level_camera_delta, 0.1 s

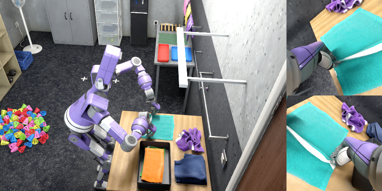R 75 1574 1342, -30 95 7, 95 30 -9, 0, tips 15 37 125, 22 52 126, 4 50 125, -12 47 122. L 116 1575 1566, -31 95 0, -94 -31 12, 0, tips 15 -41 124, 22 -51 126, 4 -47 125, -12 -47 121. Base. Camera 2391, 1 66 75, 100 -2 0

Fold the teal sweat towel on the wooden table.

R501500499t503523490i498489495m501499498r499507500 L501500500499500499500t503479490i498512494m500500497r499493501 B500500500
